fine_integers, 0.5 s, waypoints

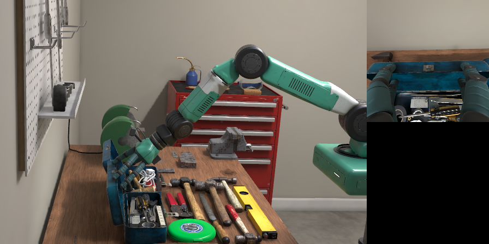R 802 -113 187, 74 0 -67, 1 -100 0, 126, tips 19 -74 147, 18 75 147, -18 74 147, -18 -74 147. Camera 837 1521 767, -14 -96 -24, -99 13 6
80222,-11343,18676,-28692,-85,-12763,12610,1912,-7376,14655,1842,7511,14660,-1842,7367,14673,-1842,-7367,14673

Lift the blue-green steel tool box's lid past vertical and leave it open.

82619,-11366,17366,-28522,-33,-13065,12610,1803,-7251,14671,1842,7017,14764,-1842,7362,14674,-1842,-7362,14674
